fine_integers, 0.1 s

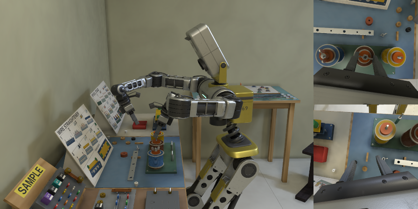R 469 -162 148, -42 -8 -90, -18 98 0, 59. L 371 33 137, 40 -14 -91, -33 -94 0, 40. Base. Camera 555 1540 733, -12 -95 -28, -99 13 -2
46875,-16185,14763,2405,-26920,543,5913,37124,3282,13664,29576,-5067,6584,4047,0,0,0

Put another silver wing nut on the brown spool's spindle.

46873,-16180,14773,2404,-26921,543,5913,37124,3284,12964,29563,-5067,6593,3161,9,-7,-2
